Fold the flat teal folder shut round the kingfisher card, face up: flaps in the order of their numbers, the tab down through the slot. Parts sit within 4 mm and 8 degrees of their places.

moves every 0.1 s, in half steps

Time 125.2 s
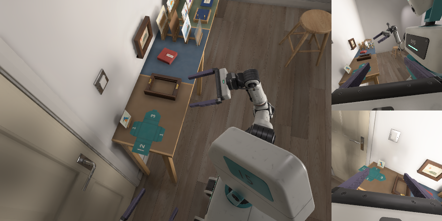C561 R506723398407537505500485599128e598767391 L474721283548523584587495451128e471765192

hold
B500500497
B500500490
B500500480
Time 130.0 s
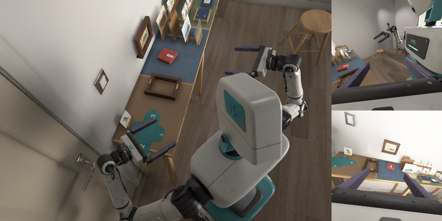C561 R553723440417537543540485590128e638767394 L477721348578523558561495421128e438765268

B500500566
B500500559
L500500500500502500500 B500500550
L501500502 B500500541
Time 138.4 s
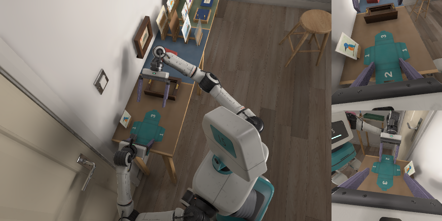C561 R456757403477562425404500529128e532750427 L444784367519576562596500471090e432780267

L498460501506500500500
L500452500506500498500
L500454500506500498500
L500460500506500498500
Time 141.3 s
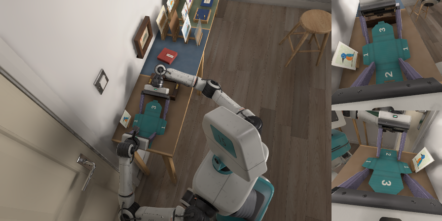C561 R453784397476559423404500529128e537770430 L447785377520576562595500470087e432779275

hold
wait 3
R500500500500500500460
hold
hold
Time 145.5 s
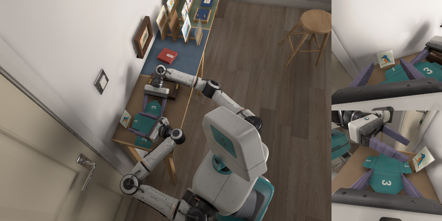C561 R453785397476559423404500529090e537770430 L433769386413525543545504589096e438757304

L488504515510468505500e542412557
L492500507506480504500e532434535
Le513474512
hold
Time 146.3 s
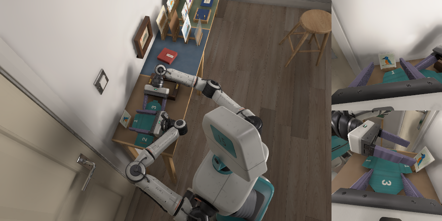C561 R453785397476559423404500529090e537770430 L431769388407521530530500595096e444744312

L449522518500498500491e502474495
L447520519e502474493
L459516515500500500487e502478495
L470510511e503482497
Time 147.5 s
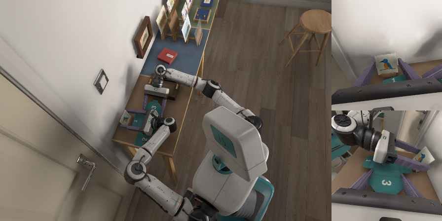C561 R453785397476559423404500529090e537770430 L417774393407521528529500596083e445737311

hold
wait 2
L500500500500500500496
L500496500
L498480501e506480498
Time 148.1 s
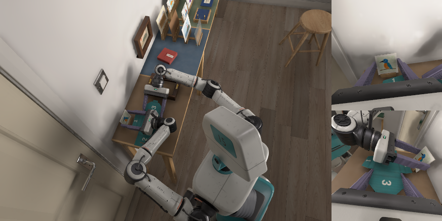C561 R453785397476559423404500529090e537770430 L417773393406521528529500596076e445737311

L498462501499500498500e512456493
L508456499496500489500e517440488
L520460497494500477500e515442484
L528470494491498469500e509460484
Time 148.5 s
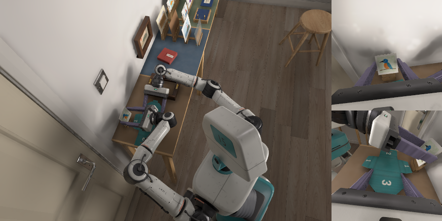C561 R453785397476559423404500529090e537770430 L420764392410533527529500596076e448726309

L530482495490500465500e504476488
L530488495490500465500
L531490493490500465500
L532494495490500465500
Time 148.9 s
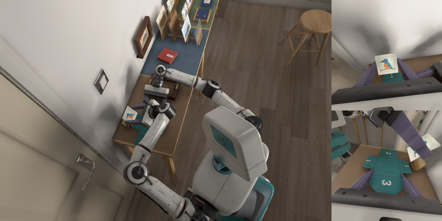C561 R453785397476559423404500529090e537770430 L427761391422558524529500596076e449722307

L530500495490500465500
L530504495490500465500
L528506496490500465500
L528510496491500465500
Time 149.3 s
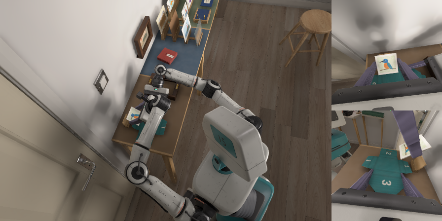C561 R453785397476559423404500529090e537770430 L433762390437576519529500596076e450722308

L528514496491500465500
L528514494490500465500
L528516494488500466500
L526518495490500467500e507504512
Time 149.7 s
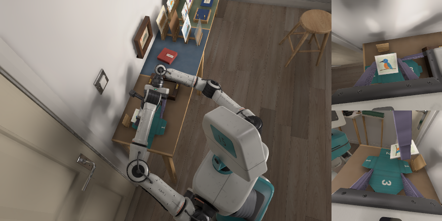C561 R453785397476559423404500529090e537770430 L440765389463592511529500596076e450724310

L526520497490500467500e510500509
L526518497490500465500e509506514
L526518497490500465500e507514519
L526520495490500465500e507514514
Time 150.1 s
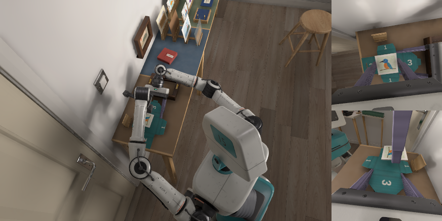C561 R453785397476559423404500529090e537770430 L446770388488599504529500596076e452726314

L526520495491500469500e508510516
L514510497495498481500e506504511
hold
L500500500500500500500
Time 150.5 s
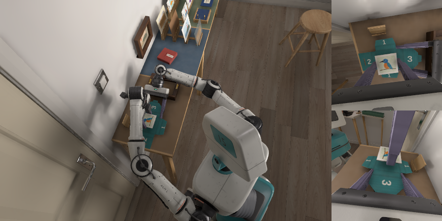C561 R453785397476559423404500529090e537770430 L449772387501600500529500596076e453727316

hold
L500502500502500499500
L498512501511500496500
L498522501523500494500
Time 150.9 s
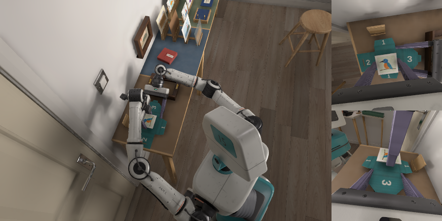C561 R453785397476559423404500529090e537770430 L449773388502600506529494595076e451728313

L497526499531500491500
L500526500530500489500
L500528500526500490500
L500530500523500492500
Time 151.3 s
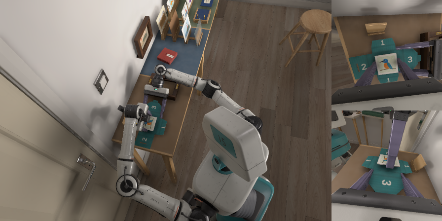C561 R453785397476559423404500529090e537770430 L449779387508596528528471592076e439735298

R499500498 L500528500515500495500
R499496498500500500538 L500524500
L503514501
hold
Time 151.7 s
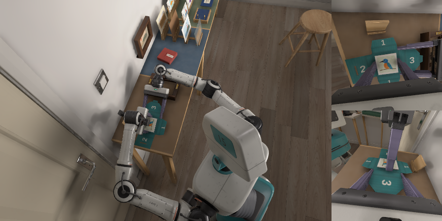C561 R453784397476559423404500529090e537770430 L449783387509594532527467590076e435739294

L500506500
hold
hold
L500506500498500501500
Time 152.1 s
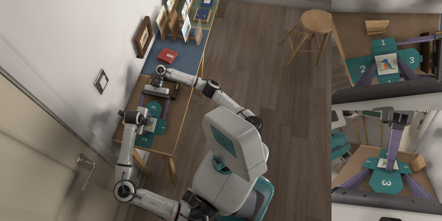C561 R453784397476559423404500529128e537770430 L449783387509594532527467590076e435739294

L501512502488500502500
L501518504477500506500
L501520504471500508500
L501522502471500508500
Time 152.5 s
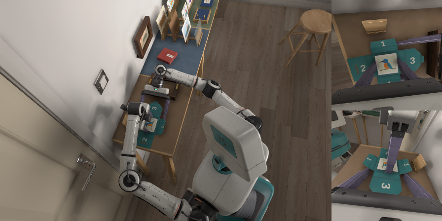C561 R453785397477559423404500529128e537770430 L449785388505599515528484595076e440736303

L501522502471500508500
R499494498498500501487 L501522502473500508500
R498486494 L501516502485500505500
R496478489500500500479 L501510502496500501500
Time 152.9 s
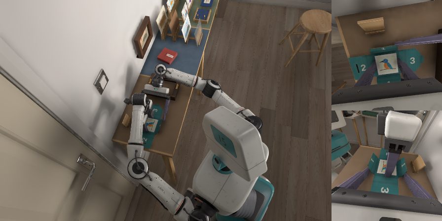C561 R453783397476559423404500529120e537769430 L449787388500600500529500596076e449734314

R495474487
R495476487500500500490
R496474489 L500506500
R497476491 L500504500
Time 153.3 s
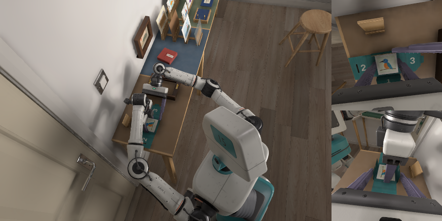C561 R452778394476559423404500529099e535767429 L449787388500600500529500596076e449734314

R498486494
hold
R500498500
hold
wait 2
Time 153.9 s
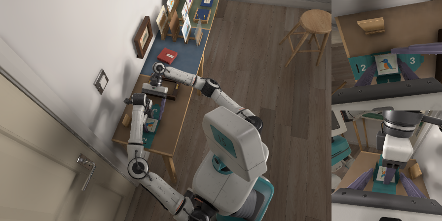C561 R452776393476559423404500529099e535766429 L449787388500600500529500596076e449734314

L500500500
L500498500
R500502500 L499498498
L499498496
L501502496
L501504497500502500510
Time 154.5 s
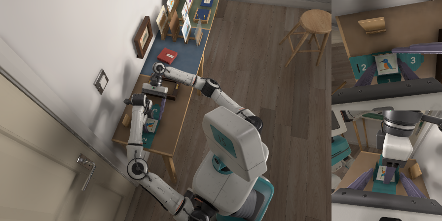C561 R452776393476559423404500529099e535766429 L449787387500600500529500596076e448734314

hold
hold
hold
hold
L498502501
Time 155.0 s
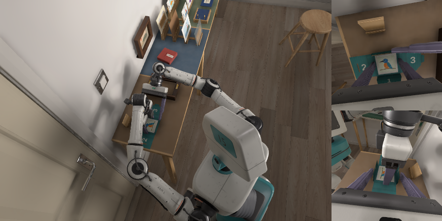C561 R452776393476559423404500529099e535766429 L449787387500600500530500595086e448734314

L498498501
L499476496
L498450490501502502497
L494450483504512505500
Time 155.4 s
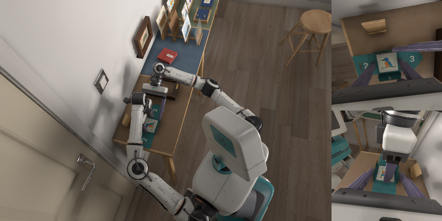C561 R452776393476559423404500529099e535766429 L449782386500600500530500595086e449731313

L492464477507524508500
L492480477508532510500
L494490477508534510495
L493496479510534509500
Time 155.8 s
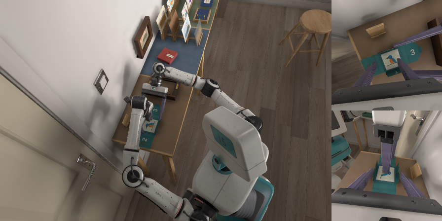C561 R452776393476559423404500529099e535766429 L447776382493600507550498586078e444729305

L493496479510532509500
L493500479508532510500
L495500481508534510496
L493500481510534509500
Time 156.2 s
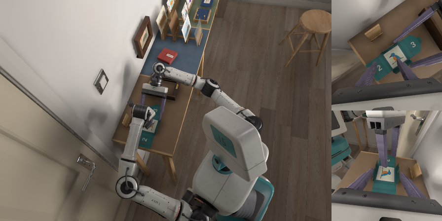C561 R452776393476559423404500529099e535766429 L445776377488598516571497570074e439730295

L493502481509532507500
L496504482509532507500
L496504484509534507496
L497504486509534507500
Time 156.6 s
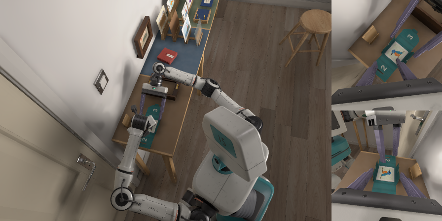C561 R452776393476559423404500529099e535766429 L444776373488596527587497550070e435733285

L496506489510532505500
L497506491510532505500
L499506492510534505497
L500510494510534503500
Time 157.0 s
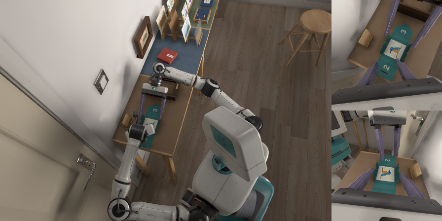C561 R452776393476559423404500529099e535766429 L444778371492593537597498526067e432738276

L501510496511534502495
L504512499511534502500
L504512499509534501500
L503512501509534501500
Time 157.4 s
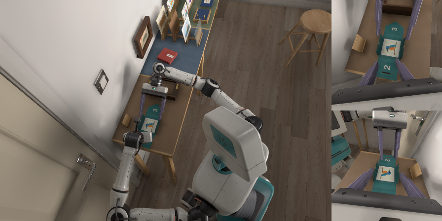C561 R452776393476559423404500529099e535766429 L444780370501589545600499500062e430744270

L503512501511534500500
L504514501511534500500
L502512499511532500500
L502508499506520500500
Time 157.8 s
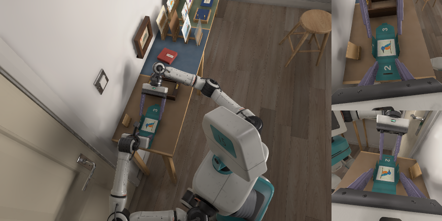C561 R452776393476559423404500529099e535766429 L445783370513585551597500474062e429750266

L500502500
hold
hold
L503504509
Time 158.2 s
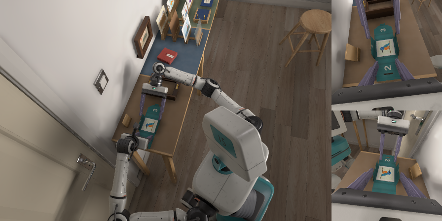C561 R452776393476559423404500529099e535766429 L445783371515585551596500471062e429751266

L507508521500502500504
L507510521
L506508517500500500510
L502504510
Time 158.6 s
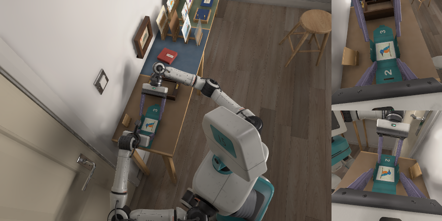C561 R452776393476559423404500529099e535766429 L446785375515585551596500471072e429751269

hold
L500500500
R500500500500500500490
R500500500500500500490
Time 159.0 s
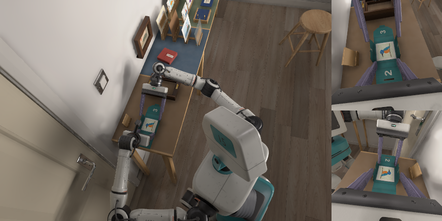C561 R452776393476559423404500529097e535766429 L446785375515585551596500471072e429752270

R500500500500500500490
R500500500500500500496
hold
hold
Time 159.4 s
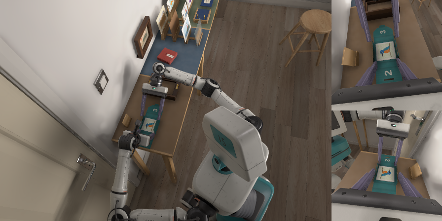C561 R452776393476559423404500529086e535766429 L446785375515585551596500471071e429752270

R500500500500500500490
R500502500500500500490
R500504500500500500495
R500506500
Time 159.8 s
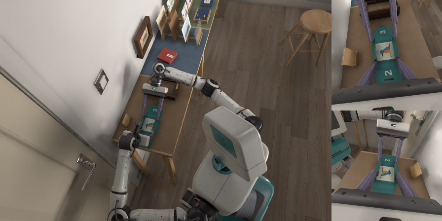C561 R452776393476559423404500529073e535766429 L446785375515585551596500471071e429752270

R500508500500500500495
R500510500
R500512500499500498494
R500514500499500498496
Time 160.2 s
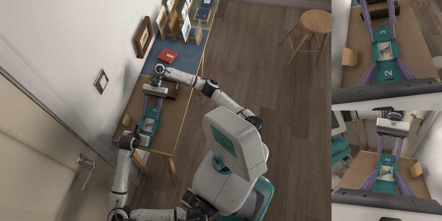C561 R452778393476558422404500529062e535767429 L446785375515585551596500471071e429752270

R500512500
R500512500
R500512500
R501510502502500499500
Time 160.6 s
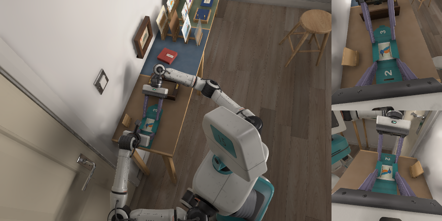C561 R452779393476558422404500529064e536768429 L446785375515585551596500471071e429752270

L499500498
R502506499
hold
hold
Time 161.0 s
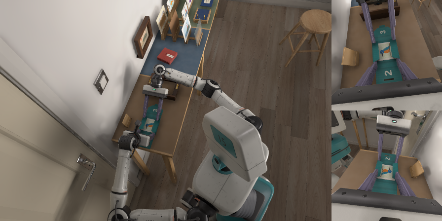C561 R452779393476558422404500529064e536768429 L446785375515585551596500471072e429752270

L499500498500500500490
hold
hold
hold
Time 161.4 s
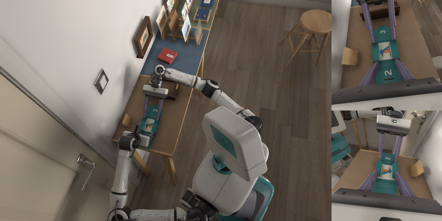C561 R452779393476558422404500529064e536768429 L446785374515585551596500471062e429752269

L497496499502500499500
L495486487511500496500e500502466
L492476473521500494514
L492476471531500491500
